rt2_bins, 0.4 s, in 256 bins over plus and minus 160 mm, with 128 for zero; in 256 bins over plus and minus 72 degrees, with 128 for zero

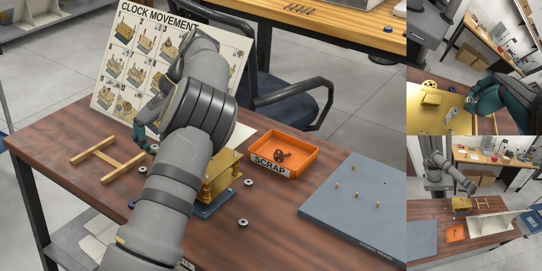R 412 289 119, 1 -1 -100, -86 51 -1, 11, tips 12 26 104, 20 50 105, 5 50 105. Base. Camera -143 -296 702, 63 52 -57, 63 -78 -1

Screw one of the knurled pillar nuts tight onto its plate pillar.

0 128 128 128 129 128 46 255 128 131 127 128 126 127 128 127 127 128 128 128
